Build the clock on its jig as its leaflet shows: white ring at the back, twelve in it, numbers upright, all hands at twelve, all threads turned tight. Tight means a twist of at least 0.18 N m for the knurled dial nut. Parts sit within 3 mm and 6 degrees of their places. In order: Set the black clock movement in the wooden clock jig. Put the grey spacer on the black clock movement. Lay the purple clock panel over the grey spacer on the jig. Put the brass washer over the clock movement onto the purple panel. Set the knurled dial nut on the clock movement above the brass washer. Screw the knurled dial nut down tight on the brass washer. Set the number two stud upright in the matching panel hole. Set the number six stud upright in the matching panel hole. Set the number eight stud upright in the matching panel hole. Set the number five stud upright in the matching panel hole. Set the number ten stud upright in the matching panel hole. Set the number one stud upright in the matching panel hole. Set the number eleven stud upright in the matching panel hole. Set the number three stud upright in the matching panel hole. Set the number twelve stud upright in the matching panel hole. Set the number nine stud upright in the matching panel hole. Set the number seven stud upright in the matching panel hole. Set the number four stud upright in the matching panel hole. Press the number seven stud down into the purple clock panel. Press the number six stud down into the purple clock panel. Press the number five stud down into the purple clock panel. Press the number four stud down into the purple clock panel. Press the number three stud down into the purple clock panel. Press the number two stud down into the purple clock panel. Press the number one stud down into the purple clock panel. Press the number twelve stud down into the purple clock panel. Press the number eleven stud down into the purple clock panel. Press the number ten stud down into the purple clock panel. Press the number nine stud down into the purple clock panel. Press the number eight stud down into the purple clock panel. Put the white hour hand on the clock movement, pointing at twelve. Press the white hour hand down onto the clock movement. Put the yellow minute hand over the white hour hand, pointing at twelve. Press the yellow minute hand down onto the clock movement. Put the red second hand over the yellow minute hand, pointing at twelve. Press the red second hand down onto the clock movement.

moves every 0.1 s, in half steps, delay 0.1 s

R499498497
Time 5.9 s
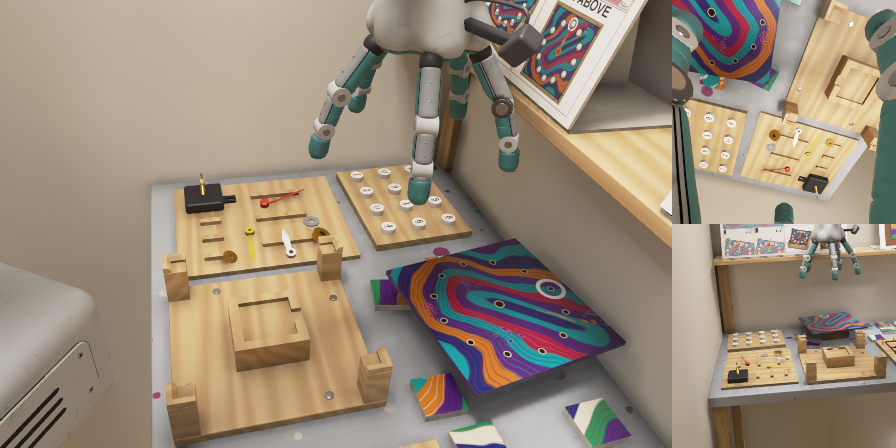C536 R521564372500600500406500535158t500410647i585472647m553573647r447573647l415472647e459445313

B501504500
B504514500
B507528500
B510541500
B513551500
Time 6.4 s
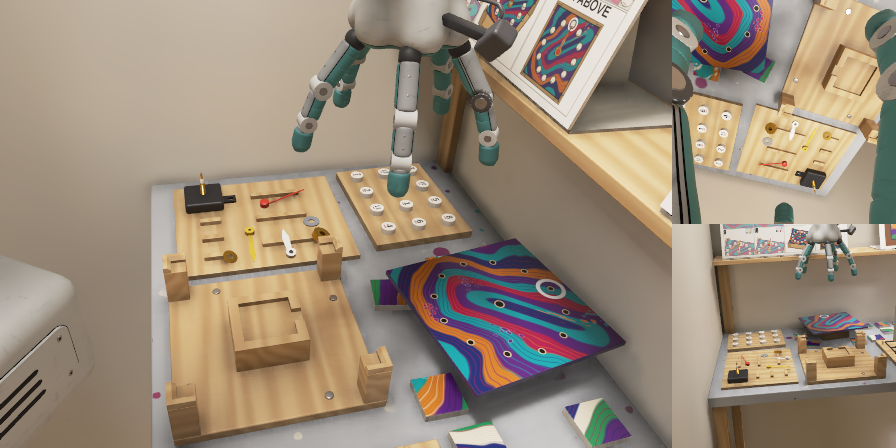C536 R515564376500600500406500535158t500410647i585472647m553573647r447573647l415472647e454445317

B514557500
B515559501
B515557501
B513552500
B511544500
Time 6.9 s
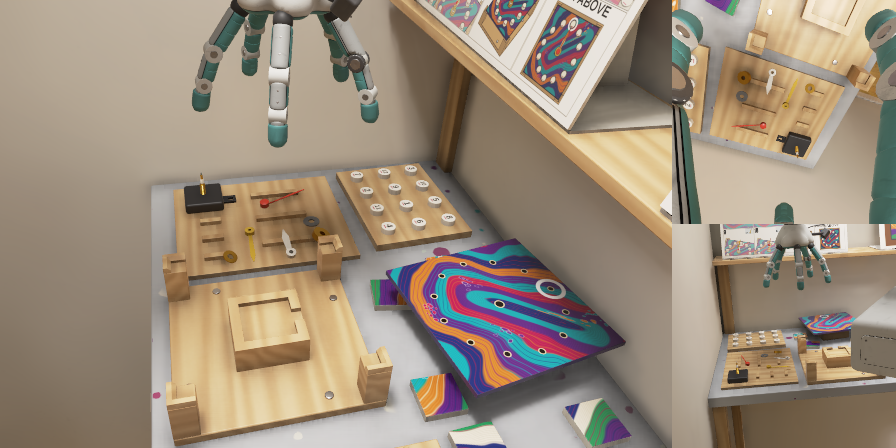C536 R488564395500600500406500535158t500410647i585472647m553573647r447573647l415472647e429445334

B508533500
B505519500
hold
hold
hold
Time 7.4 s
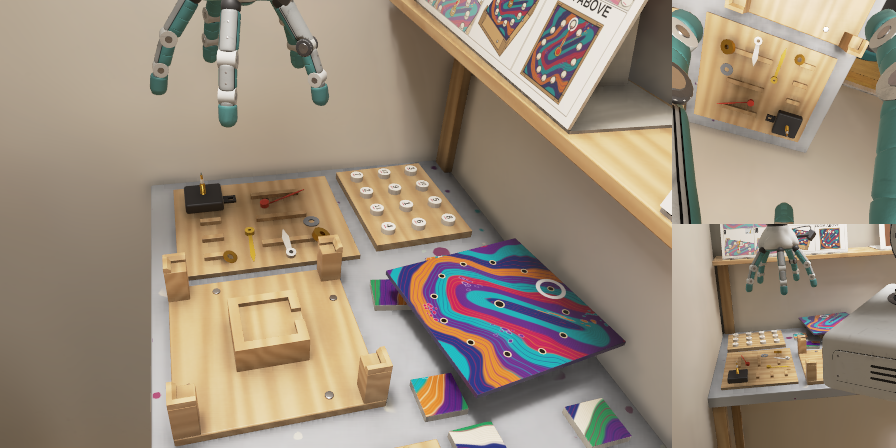C536 R478564401500600500406500535158t500410647i585472647m553573647r447573647l415472647e417445343

hold
hold
hold
hold
hold
R502512490500504500500
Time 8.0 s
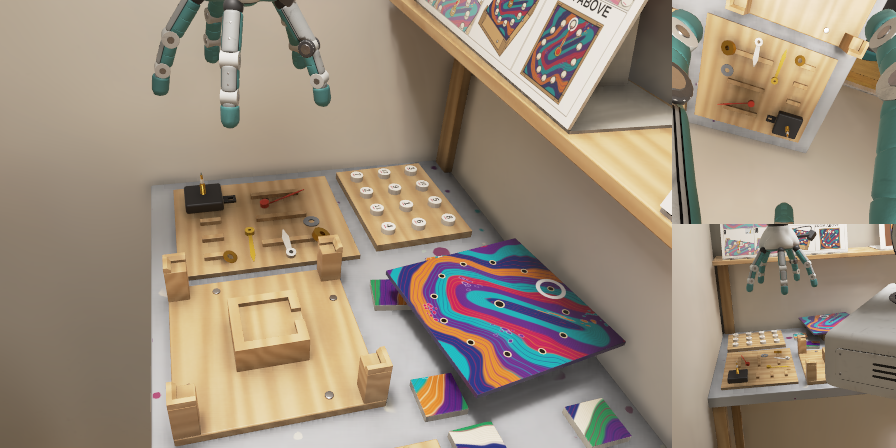C536 R478564401500600500406500535158t500410647i585472647m553573647r447573647l415472647e417445343

R506528483500512500500
R511554472500522500500
R516578461500530500500
R518588456500534500500
R518584456501534498500
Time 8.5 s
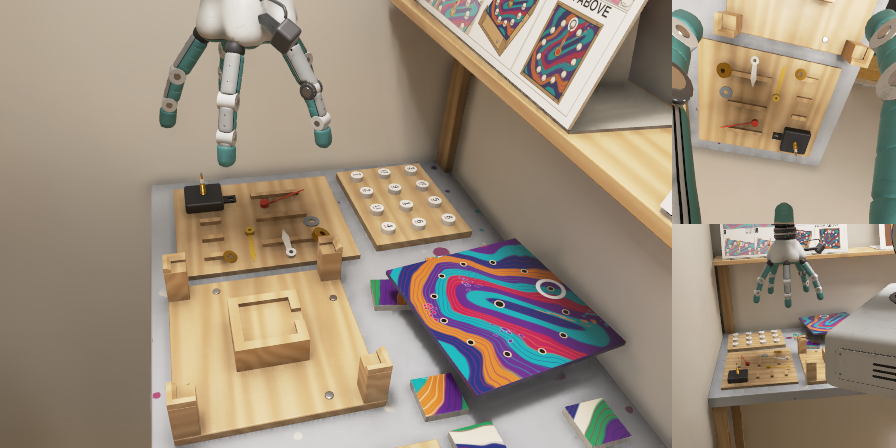C536 R481575396500600500413500549158t500410647i585472647m553573647r447573647l414472647e422447345

R513564467501526498500
R508540477500514500500
R503516488500506500500
hold
hold
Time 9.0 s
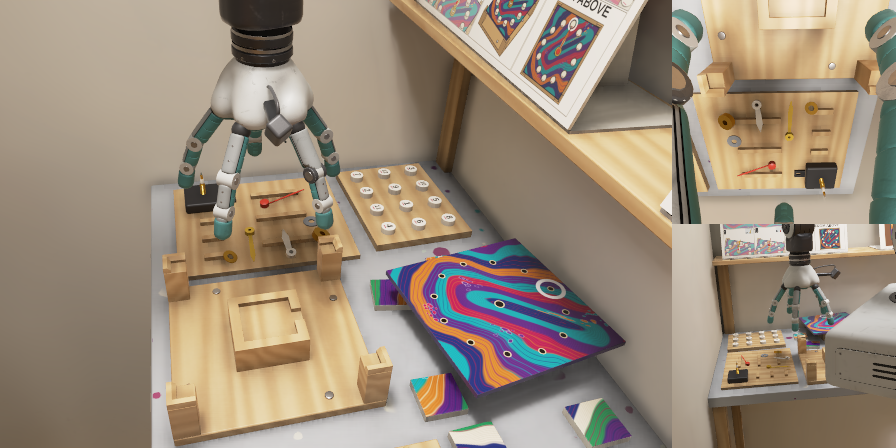C536 R484590389499600500424500565158t500410647i585472647m553573647r447573647l415472647e430451348

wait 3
R499498497
hold
hold
R499498497
hold
hold
R498498499t500503500i497501500m498497500r502497500l503501500
R496500503500502500500t500507500i493502500m496494500r504494500l507502500
R493500506500504500500t500510500i491503500m495492500r505492500l509503500
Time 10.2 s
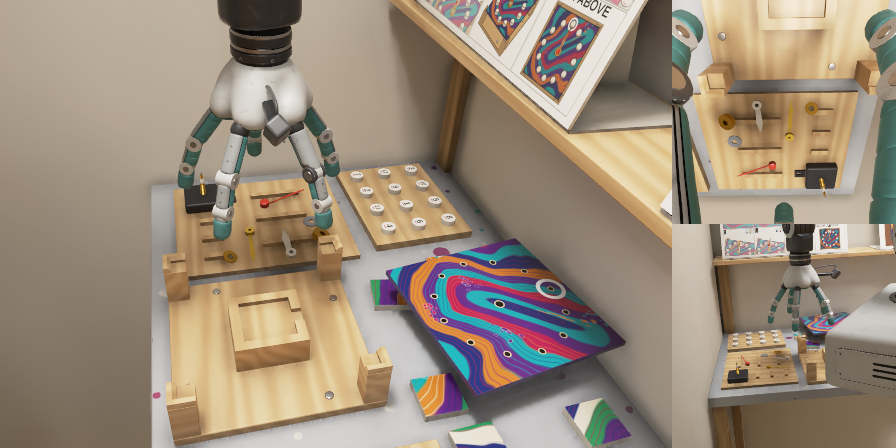C536 R484590389500600500424500565158t500411647i585472647m552572647r448572647l415472647e430451348

R491502509500504500500t500510500i491503500m494492500r506492500l509503500
R490504513501506498500t500508500i491503500m494492500r506492500l509503500
R488506516501508498500t500506500i490503500m494492500r506492500l510503500
R484508519500508500500t500505500i490503500m494492500r506492500l510503500
R483510523500510500500t500506500i490503500m494491500r506491500l510503500
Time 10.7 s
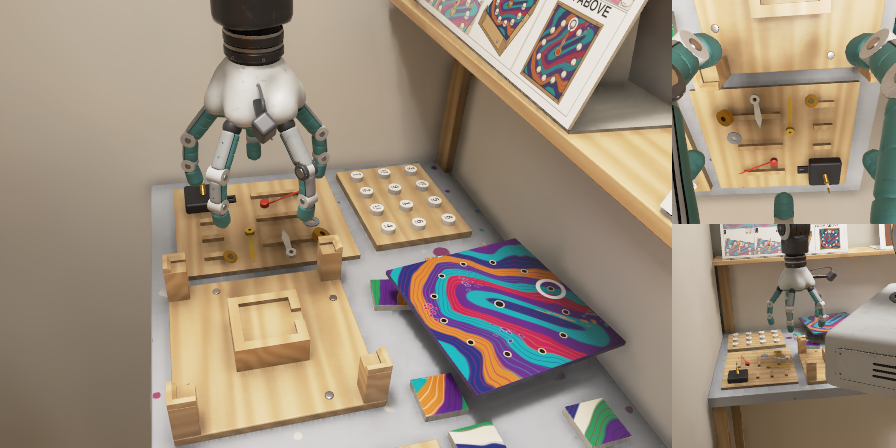C536 R482591392501600500427500569131t500425647i570477647m543559647r457559647l430477647e429451350

R481512526500512500500t500507500i490504500m493491500r507491500l510504500
R479512530502512501500t500508500i490504500m493491500r507491500l510504500
R479512532502514501500t500508500i489504500m493491500r507491500l511504500
R476512533500514500500t500508500i489503500m494491500r506491500l511503500
R476512533500514500500t500508500i489503500m494491500r506491500l511503500
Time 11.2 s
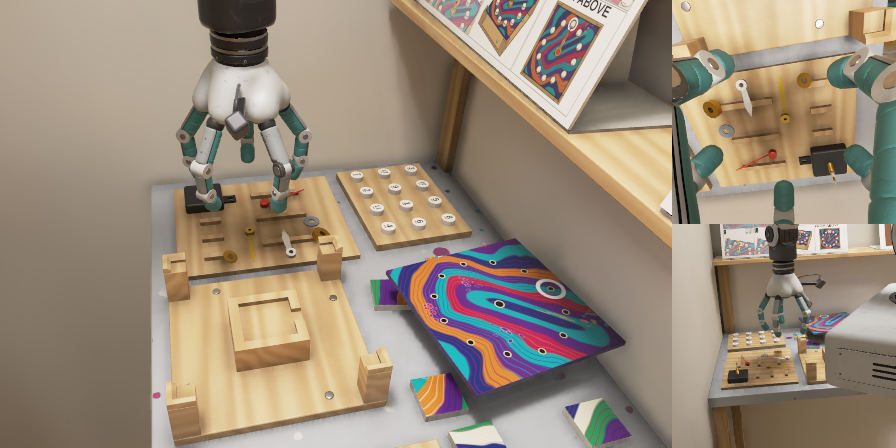C536 R477594400500600500435500576101t500437647i554483647m533546647r467546647l446483647e429453355

R476512533502514501500t500508500i495501500m497496500r503496500l505501500
R476514533502514501500t500509500i495502500m497496500r503496500l505502500
R478514534500514500500t500510500i496501500m497497500r503497500l504501500
R478512534500512500500t500501499i497501499m498497499r502497499l503501499
R478512534500514500500t500505499i490503498m494491498r506492498l510503498
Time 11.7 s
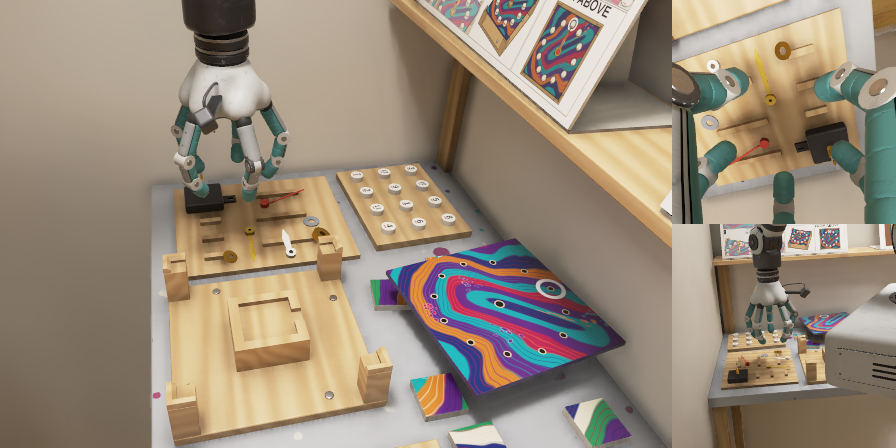C536 R470598409500600500446500584078t500450647i544486647m527537647r473537647l456486647e429456361

R476512533502514501500i499500500m500499500r500499500l501500500
R477514531502514501500t500503500i497501500m498498500r502498500l503501500
R479514532501514498500t500502501i504499501m502503501r498503501l496499501
R478512534500514500500t500502500
R476512533502512501500
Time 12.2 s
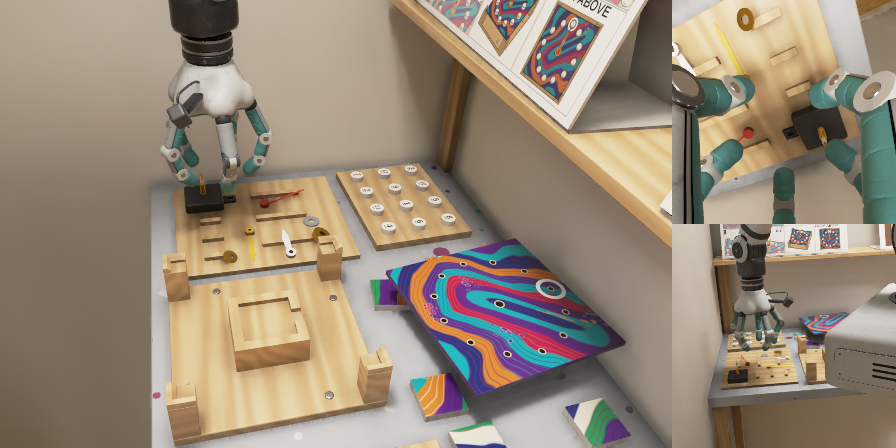C536 R465602419500600500458500591069t500455647i539487646m524533646r476534646l461487646e427460368

R479512532502512501500i501500500r499501500l499500500
R480512528500512500500
R482510525500512500500
R485508522502510501500
R488506516502508501500
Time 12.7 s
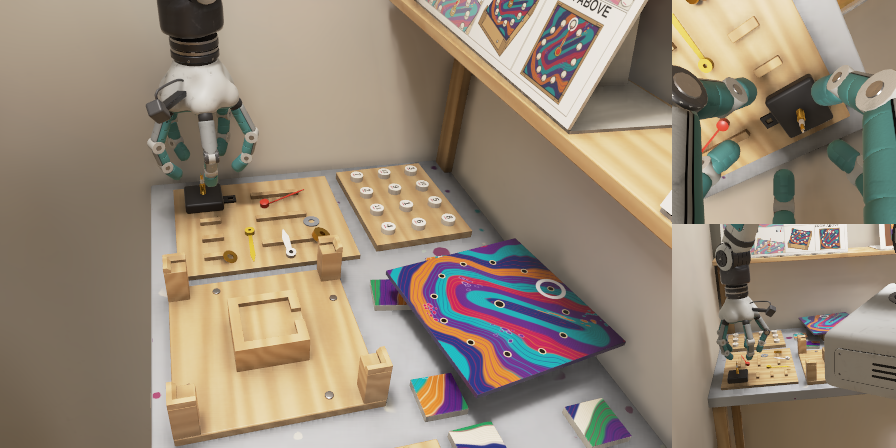C536 R459606428500600500468500595071t500456646i542487647m525535647r474536647l458487647e426463373

R491504514500506500500
R493502510500504500500
R495502506
R496502503500502500500
hold
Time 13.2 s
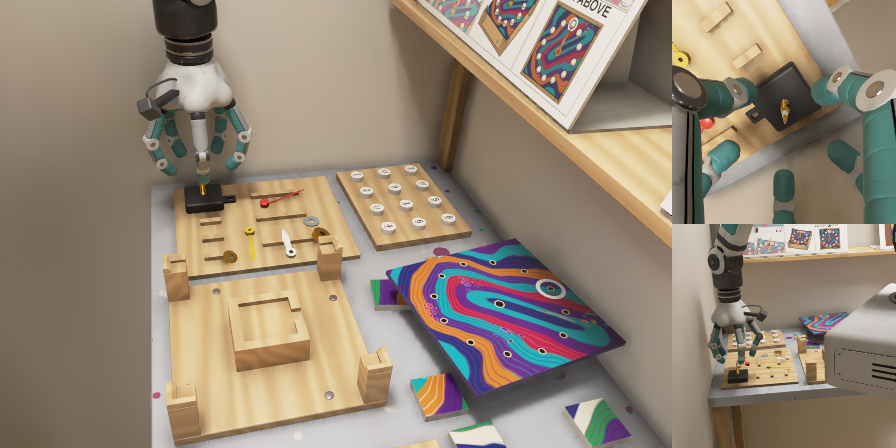C536 R456607432500600500473500596071t500456646i542487647m526535647r474536647l458487647e425465376

hold
hold
R501508498
R499520497502502501500
R498532499
R500540500501502498500
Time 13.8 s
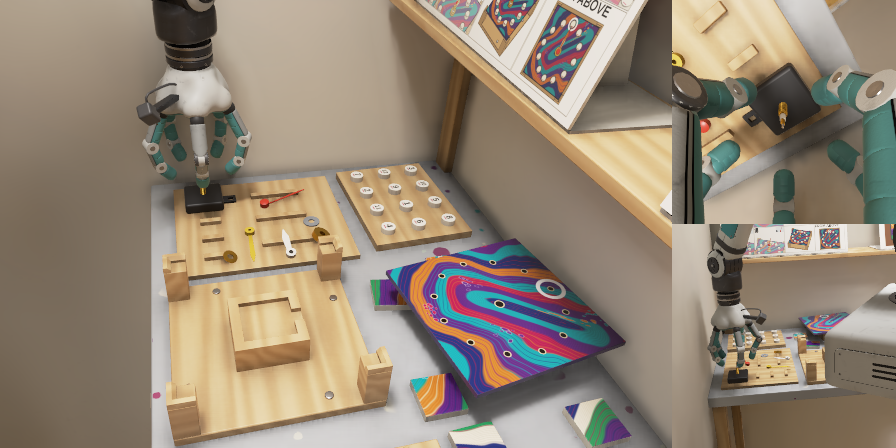C536 R456610432500600500474500597071t500456646i542487647m526535647r474536647l458487647e426466377

R501540498
R499536497
R499528497
R499522497
R501510498
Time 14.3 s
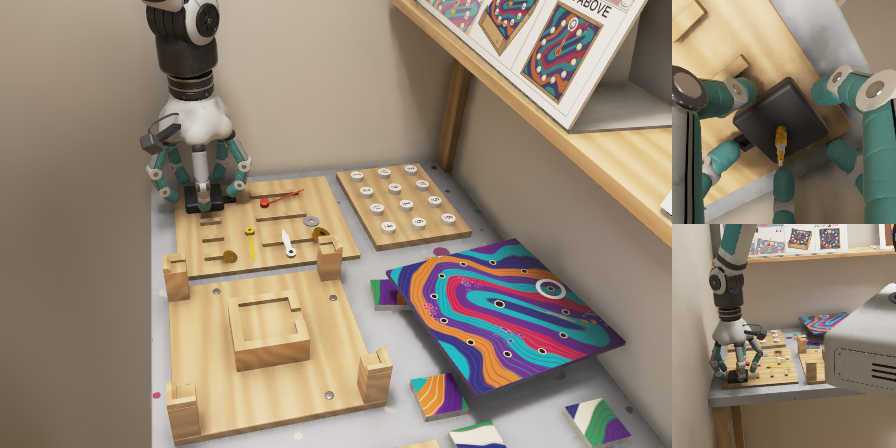C536 R456620432500600500475500597071t500456646i542487647m526535647r474536647l458487647e428473382

hold
hold
hold
Rt500503501i496501500m498497500r502497500l504501500
R501500498t500504501i495502500m497496500r503496500l505502500
Rt500505500i495502500m497495500r503496500l505502500
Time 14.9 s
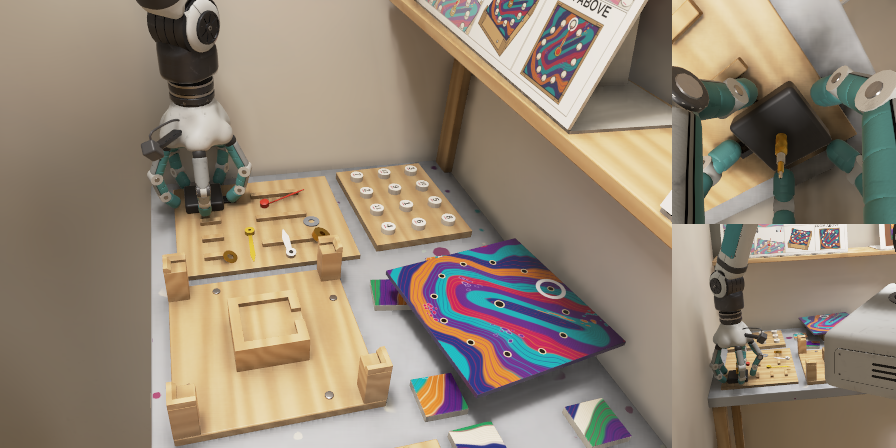C536 R456621432500600500475500597068t500458647i540487647m525534647r475534647l460487647e428474383

Rt500506500i495502500m497495500r503496500l505502500
Rt500506500i495501500m497495500r503496500l505501500
Rt500501500i495501500m499499500r500499500l505501500
Rt500503499i499500499m498498499r501498499l501500499
Rt500508497i492502497m494492496r505492497l508502497
Rt500513495i486504494m490486493r510486494l515505494
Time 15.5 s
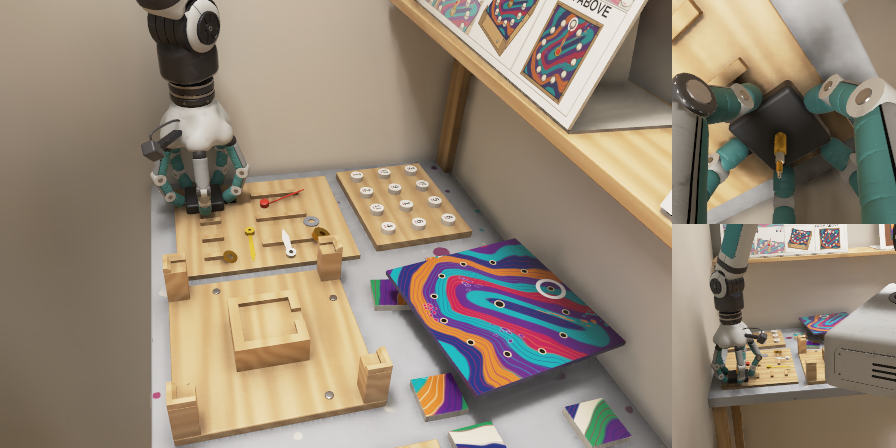C536 R456622432500600500475500597060t500462647i535489647m522531647r478531647l465489647e428474383

Rt500517494i481506492m488482492r512483492l519506492
Rm491483493r509484493
Rt500516494m495484494r505485494
Rm498484494r502485495
Rm498483495r501484496l519505493
hold
R499492497i482505493m499483495r500484495
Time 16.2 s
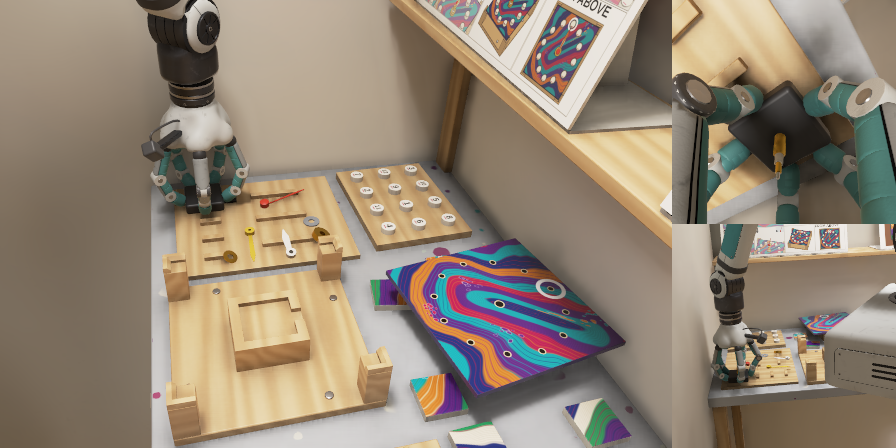C536 R456622432500600500475500597053t500463647i533490646m516528645r483529645l466490646e428474383

R499484497
R503480493
R508482482m500483494r499484495l519506492
R519482460
R529482432m501483495r498483495
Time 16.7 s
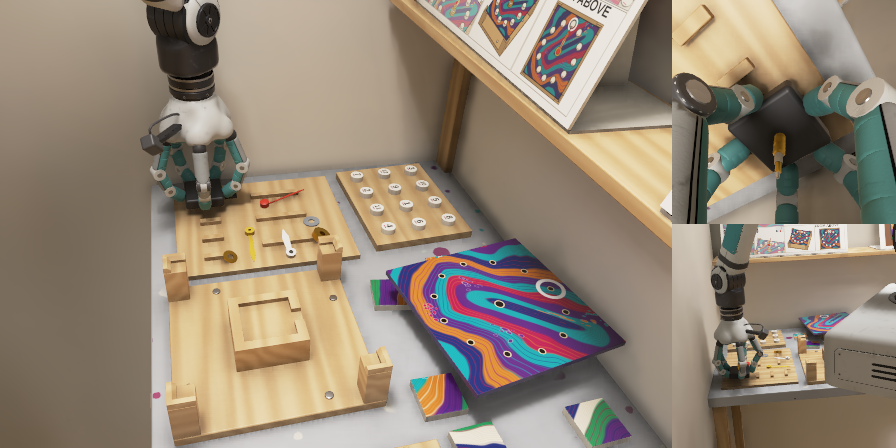C536 R457619430501600500475500597052t500462647i533489646m517528646r483528645l466489646e428471381

R540480410
R545480398m502482495r497483496
R547482394
R547484394
R547482394
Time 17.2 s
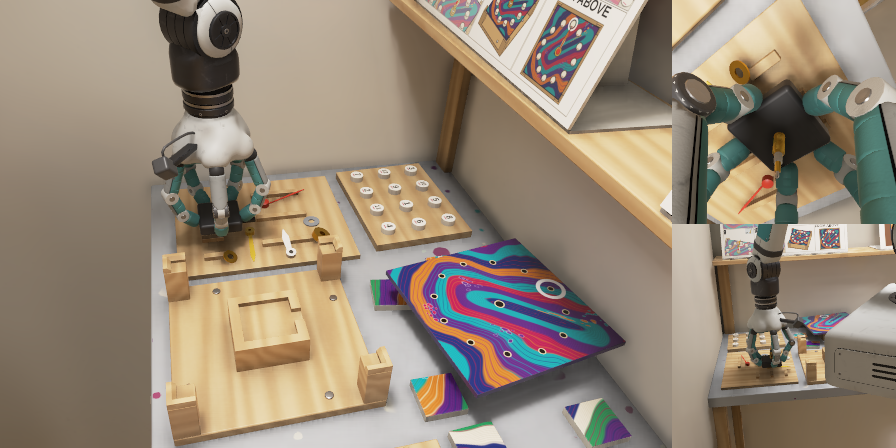C536 R467614407500600501475499597053t500462647i533489646m517528646r483528646l467489646e434463368

R548482392
R546482391
R548482392
R544484401
R538488414
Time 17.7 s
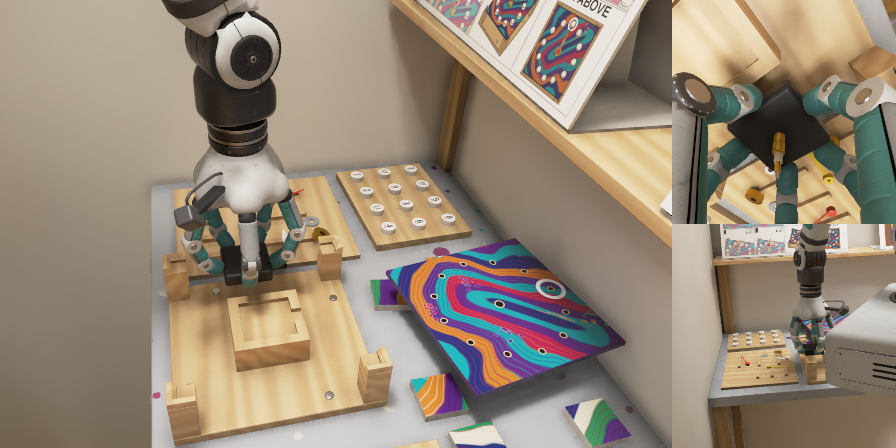C536 R480609379500600501475499597053t500462647i533489646m517528646r483528646l467489646e439457351

R529498434
R517508459
R507512479
hold
hold
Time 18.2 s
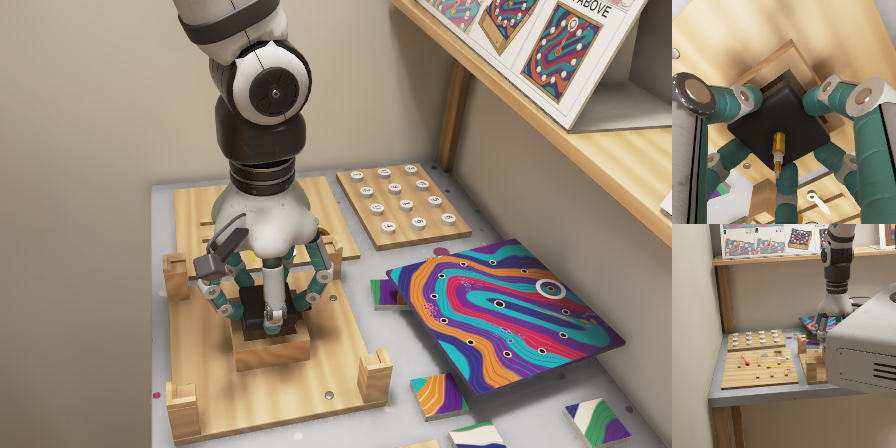C536 R487610364500600501475499597053t500462647i533489646m517528646r483528646l467489646e443457344

hold
hold
R497500501504498497500
R496502503507500494500
R496502503509500495500
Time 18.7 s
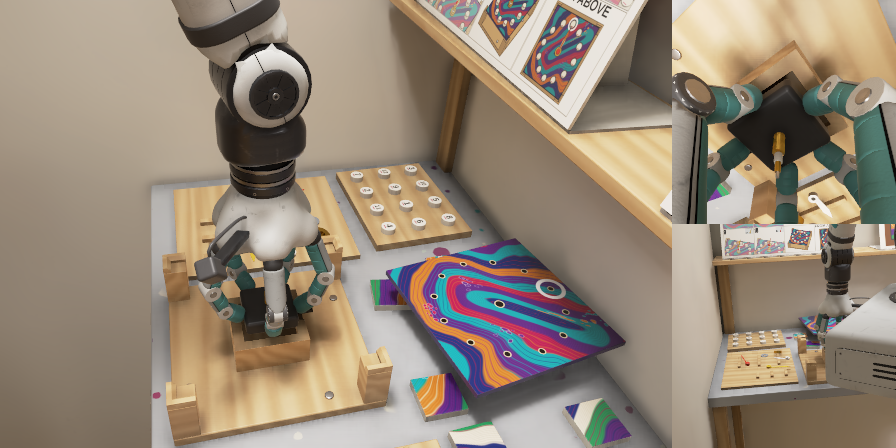C536 R487610364501600501475499597053t500462647i533489646m517528646r483528646l467489646e443457344

R497502501509500495500
R498506499504500495500l520506491
R499506497
R499504497
R497500496
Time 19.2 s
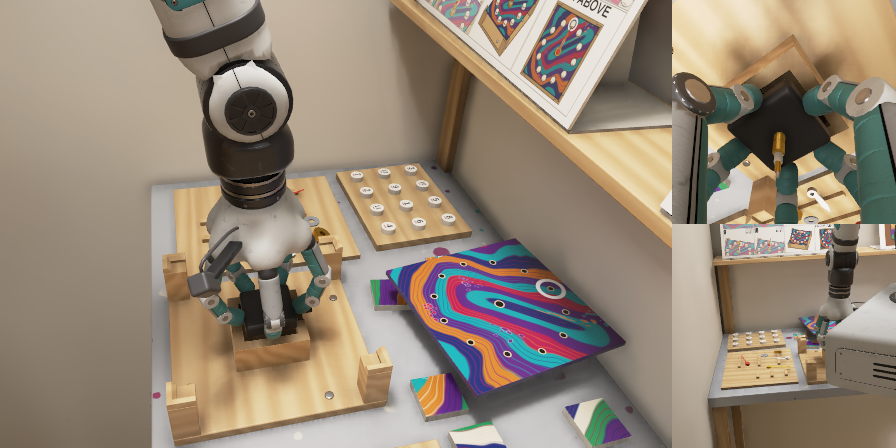C536 R487612365505600506475495597053t500462647i533489646m517528646r483528646l467489646e444457343

R495500496
hold
R498502499496500505500
R499504502490500507500
R501506503489500506500
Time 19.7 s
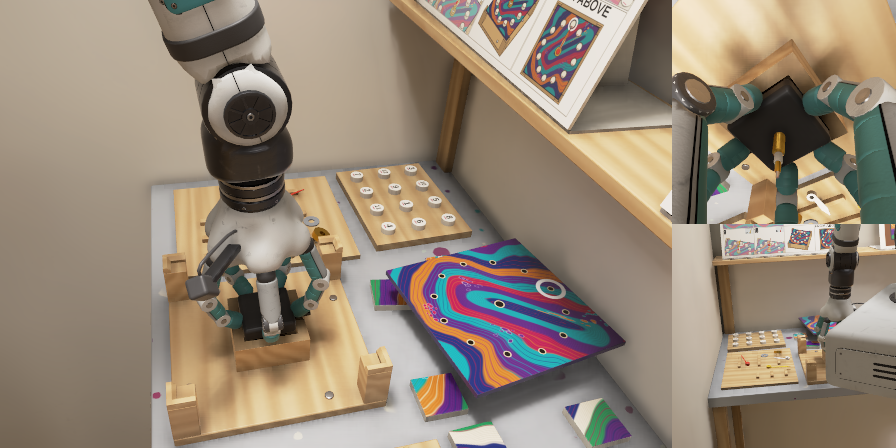C536 R486612364504600505475496597053t500462647i533489646m517528646r483528646l467489646e444458343

R501506503492500503500
Ri481505493m503483495
hold
R498502499500500500500
hold
